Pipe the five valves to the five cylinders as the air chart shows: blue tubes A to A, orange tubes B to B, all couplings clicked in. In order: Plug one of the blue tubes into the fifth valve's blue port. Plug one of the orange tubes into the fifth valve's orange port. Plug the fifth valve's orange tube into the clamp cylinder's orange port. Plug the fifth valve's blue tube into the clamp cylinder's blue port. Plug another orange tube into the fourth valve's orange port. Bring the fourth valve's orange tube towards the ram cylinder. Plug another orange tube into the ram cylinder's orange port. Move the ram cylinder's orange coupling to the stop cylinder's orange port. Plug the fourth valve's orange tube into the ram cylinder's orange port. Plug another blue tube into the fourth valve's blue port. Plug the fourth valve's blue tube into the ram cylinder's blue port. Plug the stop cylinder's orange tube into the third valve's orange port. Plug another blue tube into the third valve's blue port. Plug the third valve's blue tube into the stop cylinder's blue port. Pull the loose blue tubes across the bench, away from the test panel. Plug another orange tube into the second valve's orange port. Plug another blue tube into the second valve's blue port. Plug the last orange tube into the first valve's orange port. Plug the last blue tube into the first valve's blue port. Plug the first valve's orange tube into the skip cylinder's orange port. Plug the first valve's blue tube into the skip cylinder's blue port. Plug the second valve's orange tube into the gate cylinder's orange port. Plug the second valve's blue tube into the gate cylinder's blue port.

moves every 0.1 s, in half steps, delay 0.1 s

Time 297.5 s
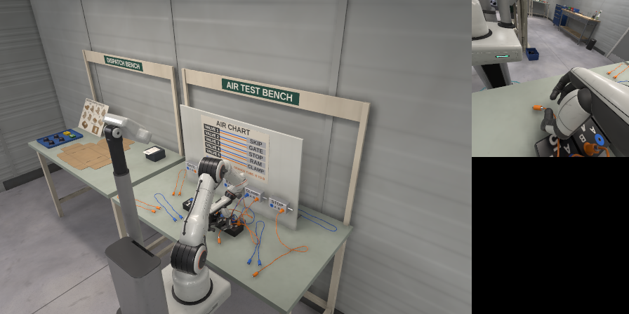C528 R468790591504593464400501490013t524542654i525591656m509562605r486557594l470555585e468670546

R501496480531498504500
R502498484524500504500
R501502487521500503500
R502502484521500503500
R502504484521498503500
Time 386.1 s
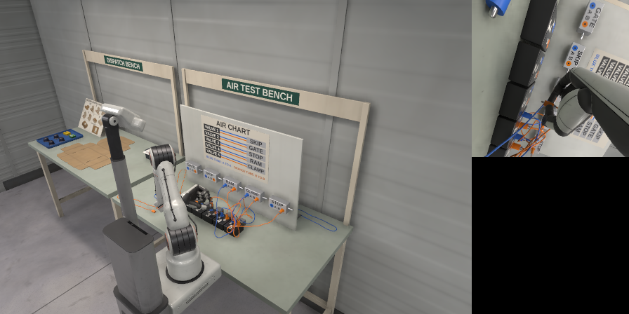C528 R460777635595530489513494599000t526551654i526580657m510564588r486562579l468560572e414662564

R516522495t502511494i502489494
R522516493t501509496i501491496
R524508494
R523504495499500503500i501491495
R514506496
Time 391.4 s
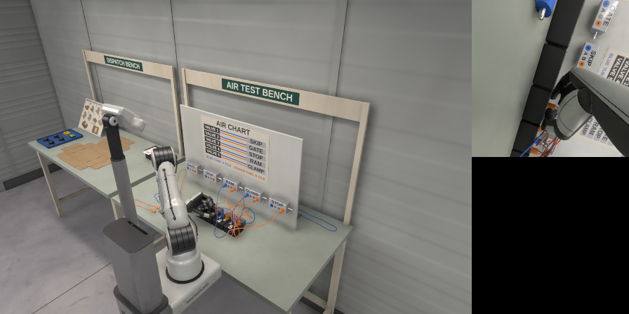C528 R463789634593535490513494599013t523542654i524593656m509561598r486559585l469557577e413668571

R462476503t501500500m500500503r500500503l501500502
R471462502m500500502r500500503l501500503
R481454500r500500503
R488458500m500500501r500500503l500500503
R494470499r500499502
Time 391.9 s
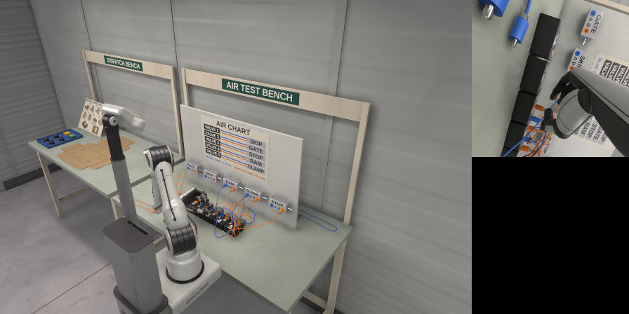C528 R454782635593535490513494599013t524542654i524592656m509561604r486558591l470555583e411664566

R499484498
Rr500499501
R502500499
hold
hold
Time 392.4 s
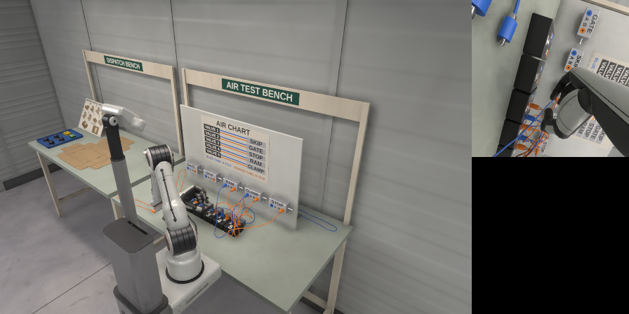C528 R453778635593535490513495599013t524542654i524592656m509561605r486557594l469555585e411662563

hold
R503498498
hold
R503500498
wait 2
R501498497
R499490498
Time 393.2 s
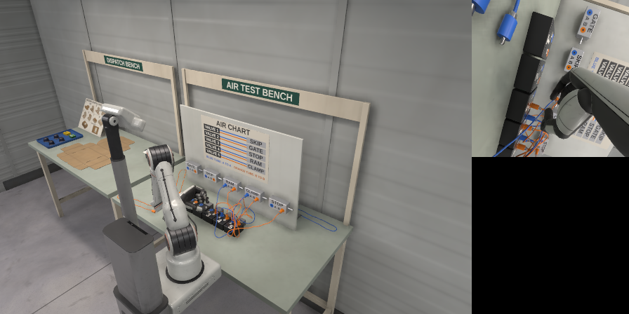C528 R454778635593535489513495599013t524542654i524592656m509561605r486557594l469555585e412662563

R496476498
R494456499
R493438500
R493426500
R494418499
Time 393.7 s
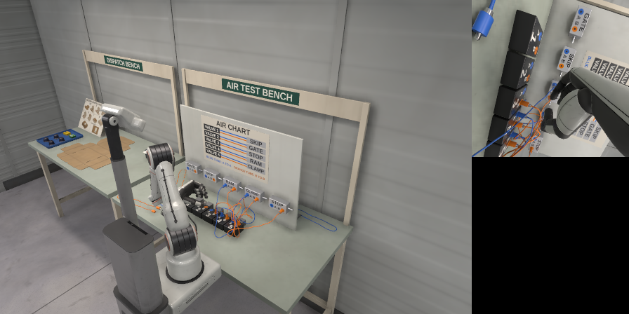C528 R452769635593535490513495599013t524542654i524592656m509561605r486557594l469555585e414657557

R496412498
R497412499
R499418498
R500434500
R500454500
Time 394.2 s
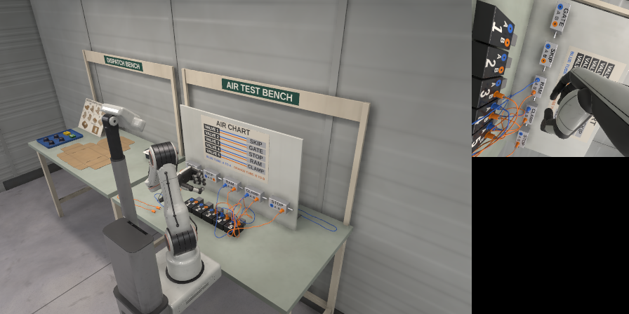C528 R451745635593535490513495599013t524542654i524592656m509561605r486557594l469555585e421649541

R502474499
hold
R502496499502500499500
hold
hold
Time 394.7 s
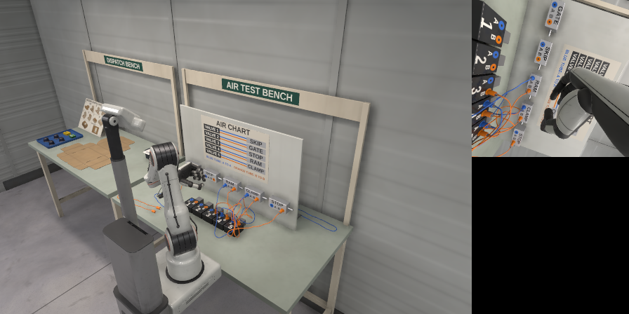C528 R451740635593535490513494599013t524542654i524592656m509561605r486557594l469555585e423647537

hold
B499503500
B497513500
R499500498 B493527500
B490540500
B487549500
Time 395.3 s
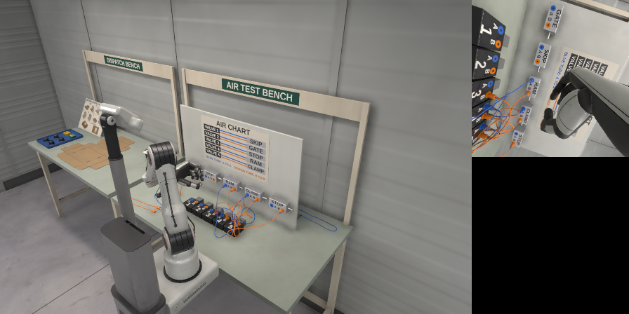C528 R447740637593535490513494599013t524542654i524592656m509561605r486557594l469555585e417647540

B486556500
B486558500
B486557500
B487552500
B489543500
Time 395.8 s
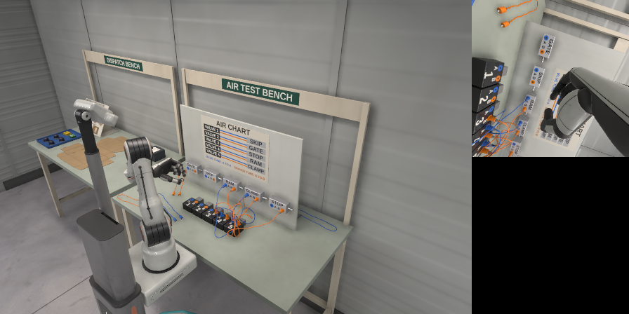C528 R419740651593535490513494599013t524542654i524592656m509561605r486557594l469555585e390647554

B492531500
B495518500
hold
hold
hold
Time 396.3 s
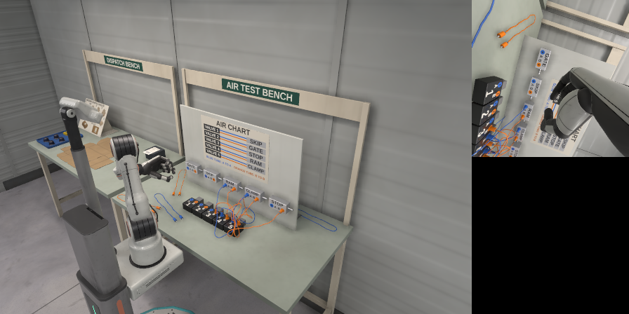C528 R405740658593535490513494599013t524542654i524592656m509561605r486557594l469555585e377647560

hold
hold
hold
hold
R497502509498494501500
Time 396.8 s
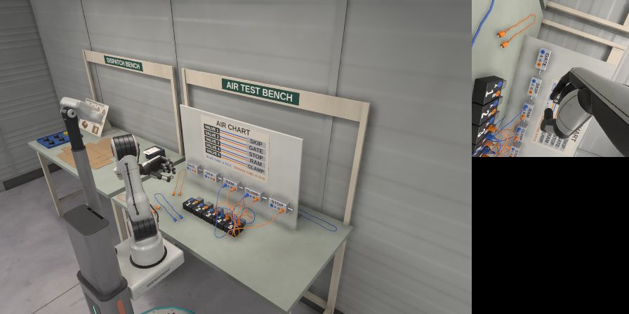C528 R406740658593535490513494599013t524542654i524592656m509561605r486557594l469555585e377647560

R488508522497486502500
R480512532493478504500
R476516540491474504500
R473520544491470504500
R469522544490466507500
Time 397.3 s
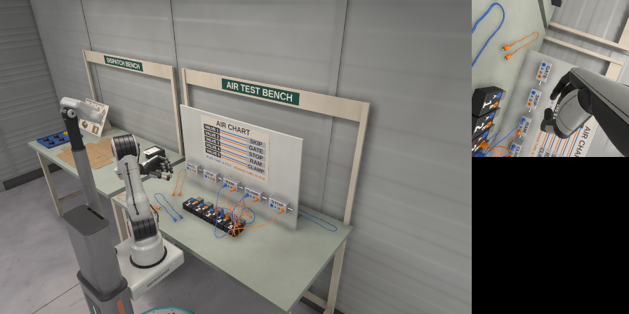C528 R402743665593536501499499600013t524542654i524592656m509561605r486557594l469555585e377647561

R467524541490464507500
R466526539490464507500
R466528536487464506500
R466528532485464507500
R464528526485466507500
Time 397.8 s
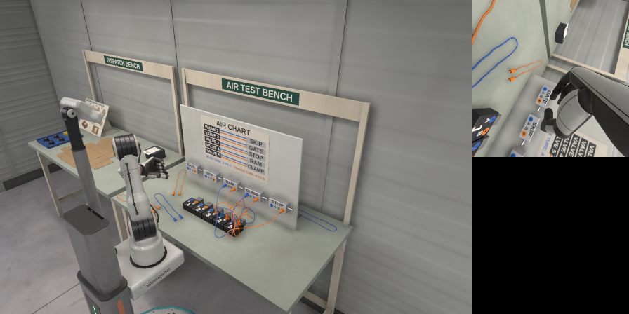C528 R391751680587541527465511593013t524542654i524592656m509561605r486557594l469555585e378647561

R464530521485466507500
R464530518485466507500
R468532514485466507500
R469532511483466506500
R468532506483468506500
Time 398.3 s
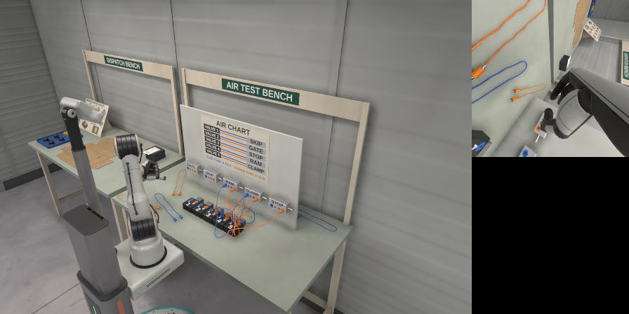C528 R380760686574550545439521576013t524542654i524592656m509561605r486557594l469555585e380647562

R469530504483468506500
R472530497482468505500
R472530494482468505500
R474530493482468505500
R478528488481470503500
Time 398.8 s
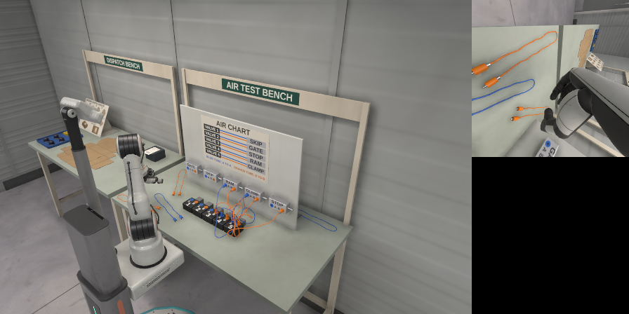C528 R371770687557560555419530551013t524542654i524592656m509561605r486557594l469555585e381648564

R479526485481470503500
R479526483479470501500
R482526480479470501500
R488524477478470503500
R490522473477472501500
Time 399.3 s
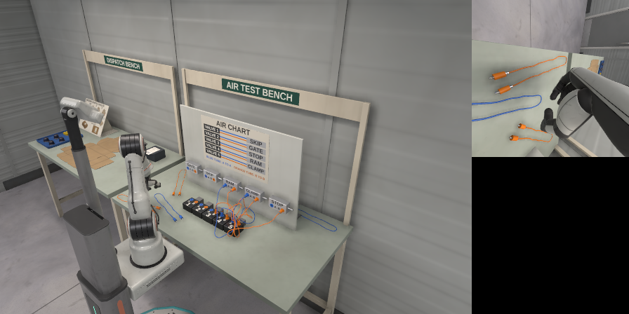C528 R364778684541571557409536520013t524542654i524592656m509561605r486557594l469555585e382649568

R491522472478472500500
R494524468478472500500
R497520466478472500500
R500520464476472499500
R503518465476474499500
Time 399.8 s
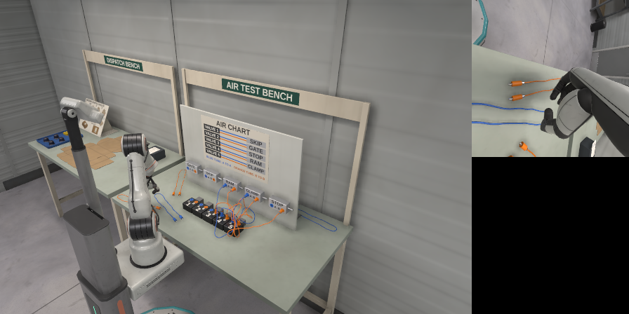C528 R361785675527582551408538487013t524542654i524592656m509561605r486557594l469555585e383651572

R505516463475474497500
R508514461476474496500
R512514459476474496500
R514514460476474496500
R517514460475474495500
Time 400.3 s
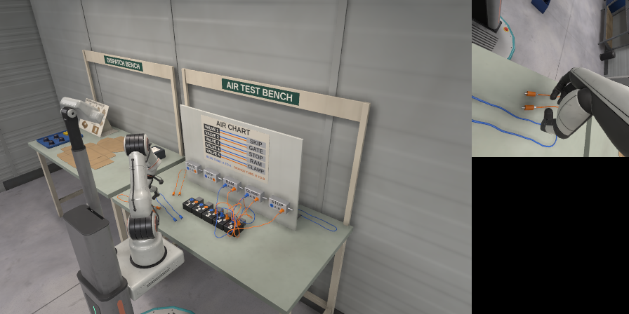C528 R362789666518590540415535460013t524542654i524592656m509561605r486557594l469555585e384654578

R522514460474474493500
R527514461474474493500
R532512460474476493500
R533512462475476490500
R538512463474476489500
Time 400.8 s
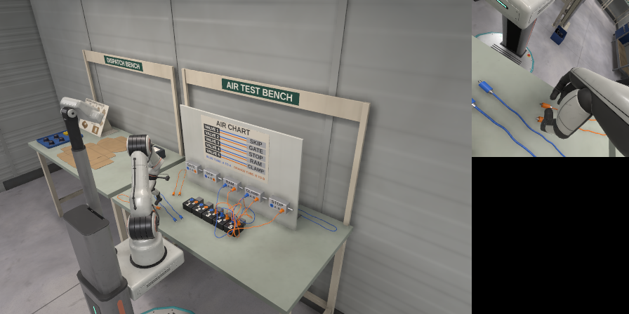C528 R368793654515596523430527434013t524542654i524592656m509561605r486557594l469555585e384658585

R541512464475478488500
R546510465475476488500
R548508467474478486500
R551506469474478486500
R551504469476478485500
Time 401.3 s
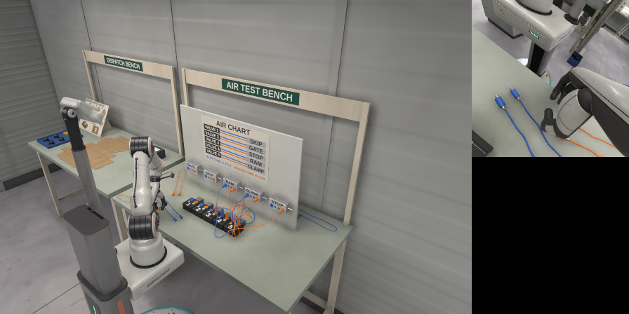C528 R381796643523597502452513414013t524542654i524592656m509561605r486557594l469555585e384664593

R546500472479482485500
R540498477481484486500
R531498485486488490500
R523498488488492493500
R513498491492496495500
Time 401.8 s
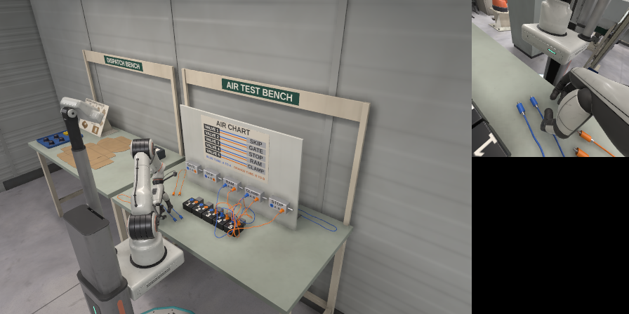C528 R392796637533594490466502406013t524542654i524592656m509561605r486557594l469555585e383669599

R507500493498498497500
hold
hold
hold
R519500492
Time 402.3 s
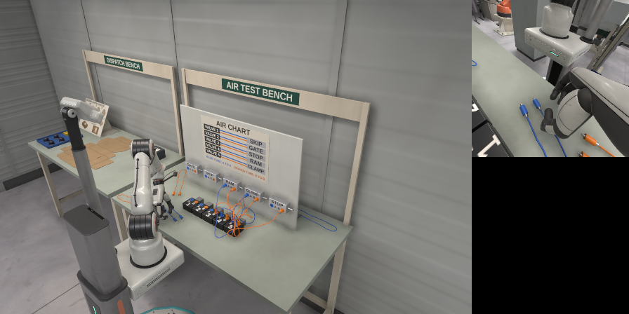C528 R393796636535593489468501405013t524542654i524592656m509561605r486557594l469555585e383670600

R536504486499502498500
R542510484499504498500
R535516487500504500500
R524520489
R512522492
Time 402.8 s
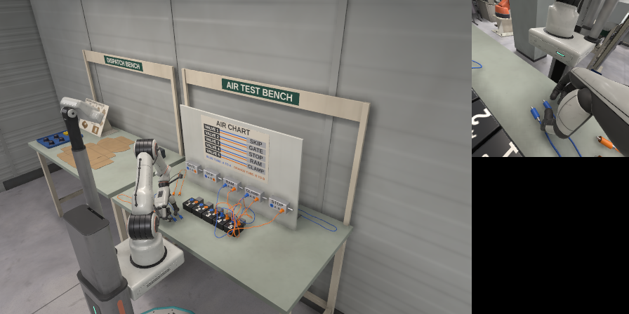C528 R402799633535593487465500406013t524542654i524592656m509561605r486557594l469555585e387670600

R505518497
R503512498
R501506497
hold
hold
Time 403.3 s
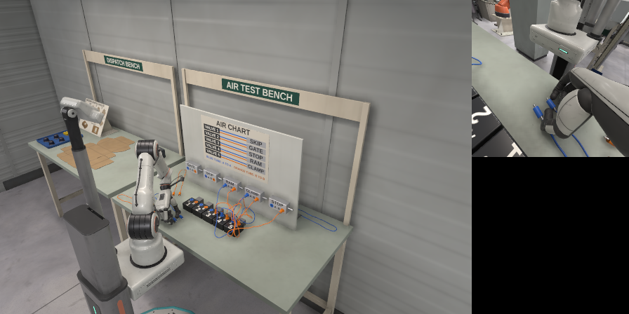C528 R403803633535593487465500406013t524542654i524591656m509561605r486557594l469555585e388672602

hold
Rt500500501
Rt500504500i501495500
hold
Rt500504500
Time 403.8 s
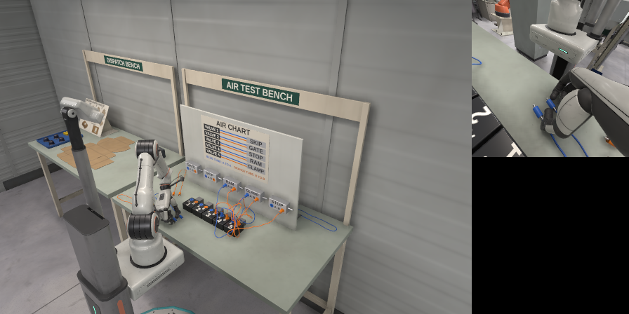C528 R403803633535593488465501406010t525543654i525589656m509561605r486557594l469555585e388672602

Rt500503500i500495500
hold
Rt499503500i500495500
Rt500503500i501495500
Rt500499500i500499500
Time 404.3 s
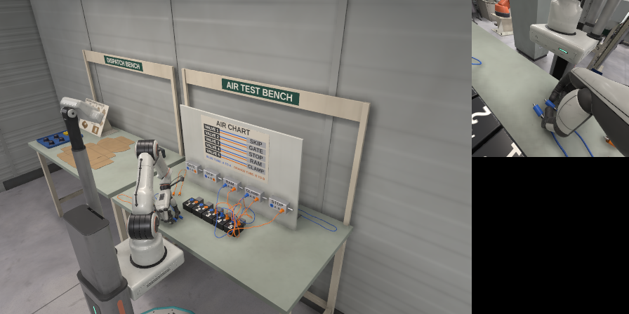C528 R403803633535593488465501406004t525547654i525583657m509561605r486557594l469555585e388672602

Rt501504499i501495498m500500499r500500498l501500498
Rt500509497i501491496m500500496r500500496l501501496
Rt501512495i502489494m500500495r500500496
Rt501509497i502491496m500500495r500500496l501501496
Rt501505498i501495498m500500495r500500496l501501496
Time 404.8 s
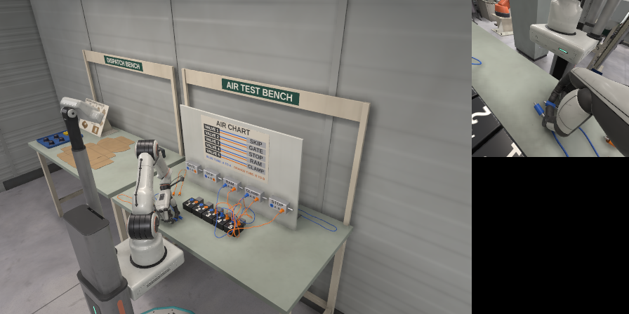C528 R403803633535593488465501406000t524550654i526580656m509562600r486557590l470556581e388672602

Rt501504499i501496499m500500496r500500496
Rm500500496r500501496l500501497
Rm500500496r500501496l500501497
Rt501506498i501493497m500500496r500501496l500501497
Rt501507497i501492496m500501496r499501496l500501497
